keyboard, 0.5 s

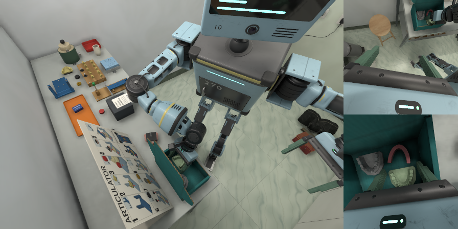R 31 761 286, -35 90 -25, -58 0 81, 82. L 390 498 169, -49 86 -12, -24 0 97, 110. Base. Camera 781, 1 80 60, 100 -1 0

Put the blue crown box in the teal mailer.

R> a4 r67 w5
